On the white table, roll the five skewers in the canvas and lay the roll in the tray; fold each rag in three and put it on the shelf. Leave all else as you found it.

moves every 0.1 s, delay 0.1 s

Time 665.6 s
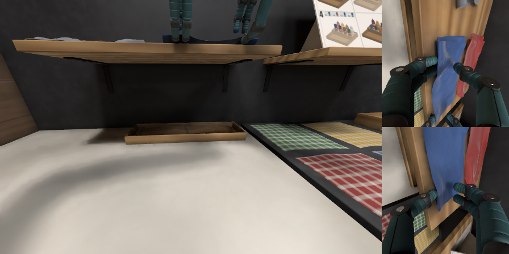C522 R532476348492568573492427568027t500477646i512522647m488521647e600423266 L493476344491569572493427568028t500523646i512479646m488478646e427443279 E495522

R500499500 L500499500
hold
hold
R500500498 L500500498
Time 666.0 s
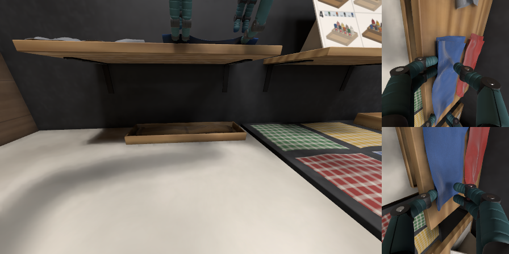C522 R532476348492568573492427568027t500477646i512522647m488521647e600423266 L493475344491569572493427568028t500523646i512479646m488478646e427443279 E495522

R500499495e501496496 L500500495
R501499492 L501499492
R501499489 L501498489
R501499488 L501498488
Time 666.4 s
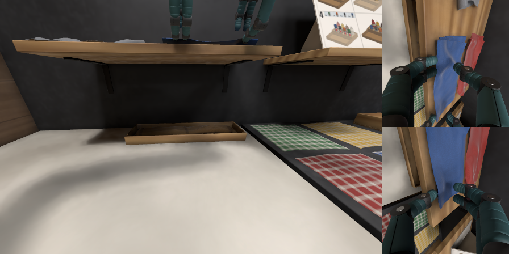C522 R533476345492568573492427568027t500477646i512522647m488521647e601422265 L493475340491568572493427568028t500523646i512479646m488478646e426443278 E495522

R501496488 L501497489
R501495490 L501495490
R501494491 L501493490
R501492491 L501492490
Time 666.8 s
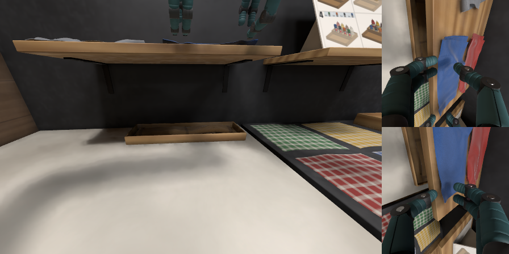C522 R533473340492568573492427568027t500477646i512522647m488521647e603422262 L493473336491568572493427568028t500523646i512479646m488478646e425441277 E495522

R501491491 L501491491
R501491492 L500491493
R501491494 L500491494
R501490496 L500489495
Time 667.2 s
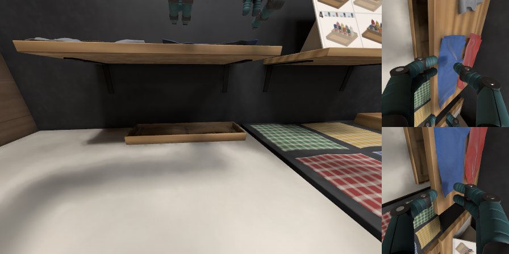C522 R533469337492568573492427568027t500477646i512522647m488521647e605420260 L494469332491568572493427568028t500523646i512479646m488478646e425439276 E495522

R501488497 L500488497
R501488498 L499488498
R501488498e498494495 L499488498
R500487498 L500488499
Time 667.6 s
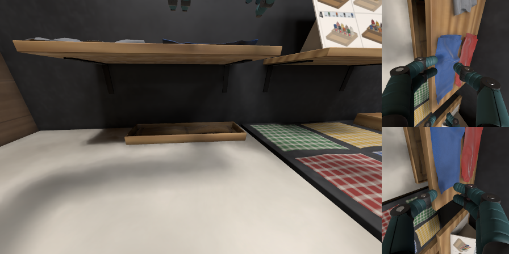C522 R534464335492568573492427568027t500477646i512522647m488521647e605419258 L493464331491569572493427568028t500523646i512479646m488478646e425436275 E495522

R500488498 L500488499
R501493499 L500492499
R501494500 L500494499
R500496500 L500497499
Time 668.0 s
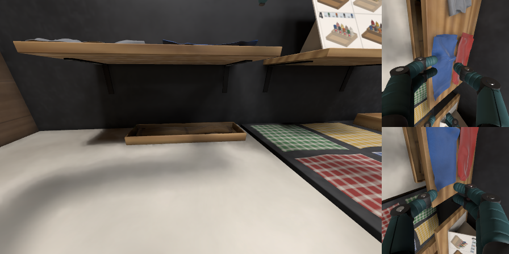C522 R534460335492568573492427568027t500477646i512522647m488521647e605418257 L493460331491569572493427568028t500523646i512479646m488478646e426434274 E495522

L499499500
hold
hold
R501500499t500497500i500503500m500504500 L500500499t500504499i500496500m500496500
R501500498499500500500t500488500i500512500m500512500 L499500498t500512499i500487500m500488500
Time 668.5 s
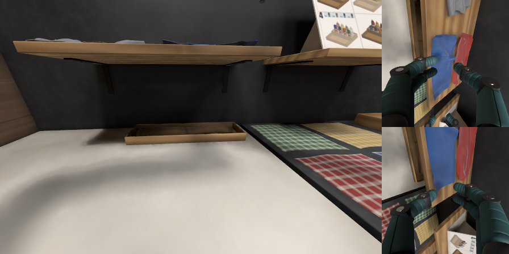C522 R534460335492568573492427568028t500477646i512522647m488522647e605418256 L493460331491569572493427568029t500523646i512478646m488478646e426434274 E495522

R502500496t500480500i500520500m500520500 L497500496499500500500t500520500i500479500m500480500
R502500495498500500500t500475500i500525500m500525500 L495500494498500499500t500525500i500474500m500475500
R502500495t500473499i500527499m500528499 L495500494498500499500t500527500i500472500m500472500
R502500495498500500500t500473499i500525499m500528499 L496500494498500500500t500527500i500473500m500473500
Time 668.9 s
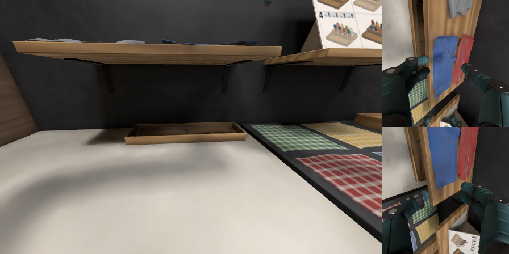C522 R535460333492570571492428569071t500455646i512543647m488543647e606418255 L492460329492570571492428569072t500545646i512456647m488457647e424434274 E495522

R503500494t500476500i500526500m500526500 L496500494498500500500t500525500i500475500m500475500
R503500494498501499500i500518500m500517500 L496499494498501500500
R502500495498501499500i500510499m500509499 L496500494498501500500i500491499m500491499
R501500495498500500500t500495499i500503499 L495500494498500500500t500503499
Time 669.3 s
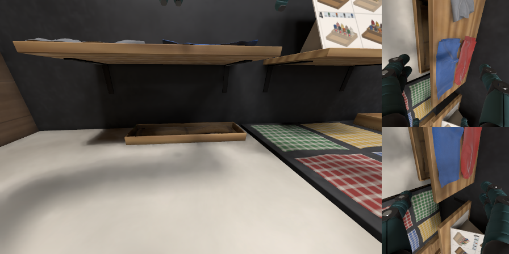C522 R536460330493572569492430571126t500428646i512572647m488572647e607418255 L490460326493572569493430571126t500573646i512427647m488428647e422434273 E495522

R502500494498500500500t500497499m500501500 L495500494498500500500
R503500494498500500500i500501500 L496500494498500500500
R503500495498500500500 L496500494498500500500
R502500495498500500500 L496500494498500500500
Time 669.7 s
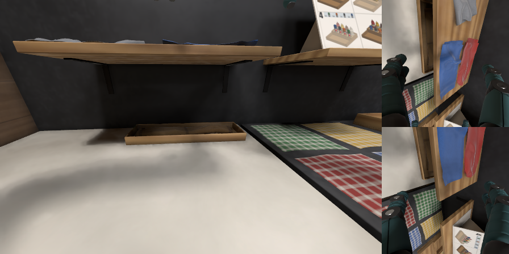C522 R537460328493574567492433574126t500424645i512574646m488574647e608418253 L488460323493574567493433574126t500575645i512426647m488426646e420434272 E495522

R502499494498500500500 L496500495498500499500
R502499494498500500500 L495500494498500499500
R502500495498500499500 L495500494498500500500
R503500495498500499500 L495500494498500500500
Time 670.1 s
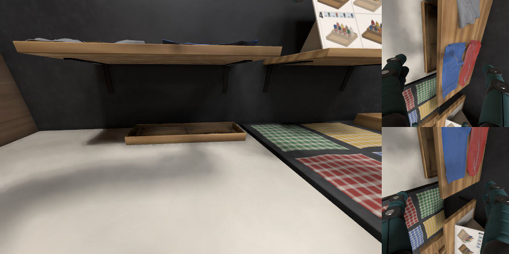C522 R538460325493576565492435575126t500424645i512574647m488574647e609418253 L486460320493576565492435575126t500575645i512426647m488426646e417434271 E495522

R503500495498500500500 L496500494498500500500
R503500494 L496499494498500500500
R502500494498501500500 L496499494
R502500495 L495500494498500500500e495496496
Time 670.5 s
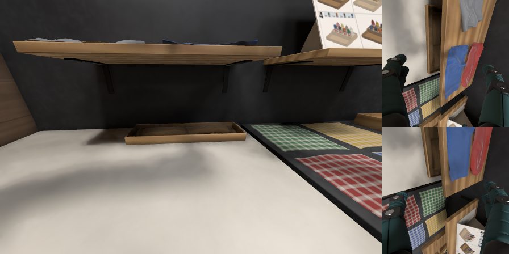C522 R539460323494578563493437577126t500424645i512574647m488574647e610418251 L484460317493578563492437577126t500575645i512426647m488426646e416433271 E495522

R502500495498500500500 L495500495
R502500494498500500500 L496500495498500500500
R503500494498500500500 L496500494498500500500
R503500495498500499500 L495500494498500500500
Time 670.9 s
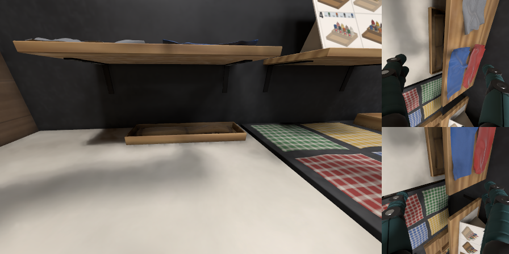C522 R540460320494579561493439579126t500424645i512574647m488574647e611419251 L482460315493579560492439579126t500575645i512426647m488426646e414432269 E495522

R502500495498500499500 L495500494498500499500
R502500495498500500500e501497495 L496500494498501499500e494494494
R502500495498500500500e501498495 L496500494498501500500e494491492
R502500494 L496499494498500500500e496493494
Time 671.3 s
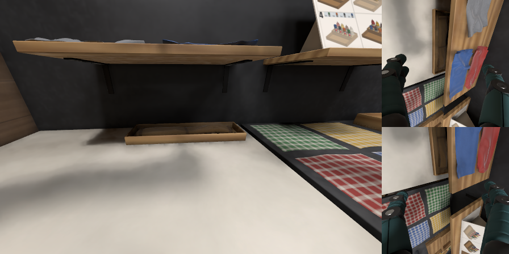C522 R541460318494581558492442581126t500424645i512574647m488574647e611418249 L480460312494581558492442581126t500575645i512426647m488426646e411430267 E495522

R502500496499500500500 L497500496e497496496
R502499498499500500500 L497500498499500500500
R501500499
L500500499
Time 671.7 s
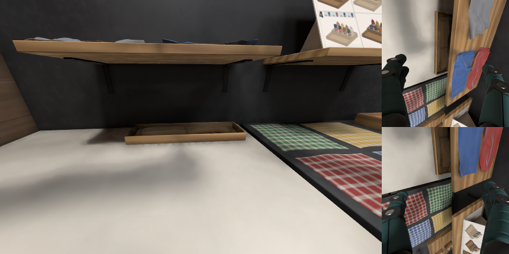C522 R542460317495582557492442581126t500424645i512574647m488574647e612418248 L478459311494582557492443582126t500575645i512426647m488426646e410429266 E495522

hold
hold
hold
hold
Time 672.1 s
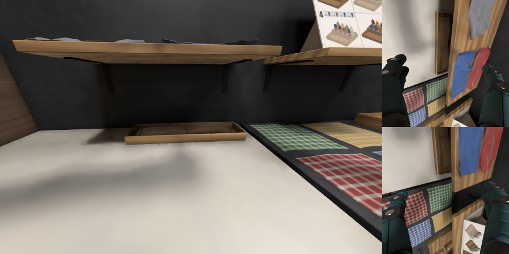C522 R542460316495582557492442581126t500424645i512574647m488574647e612418248 L479459311494582557492443582126t500575645i512426647m488426646e410429266 E495522

hold
hold
hold
hold
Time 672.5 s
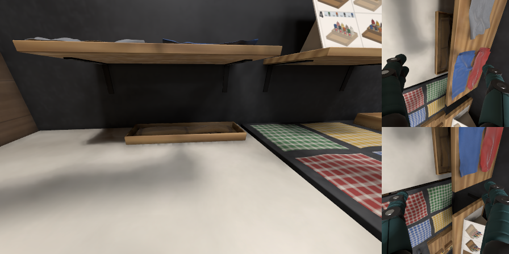C522 R542460316495582557492443581126t500424645i512574647m488574647e612418248 L479459311494582557492443582126t500575645i512426647m488426646e410429266 E495522

hold
hold
hold
hold
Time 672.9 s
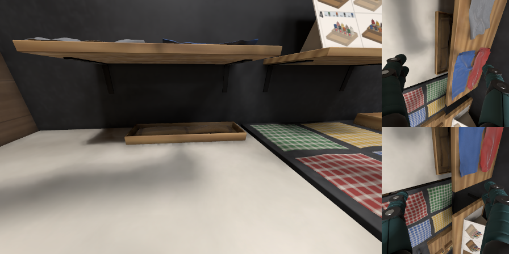C522 R542460316495582557492443581126t500424645i512574647m488574647e612418248 L479459311494582557492443582126t500575645i512426647m488426646e410429266 E495522

done
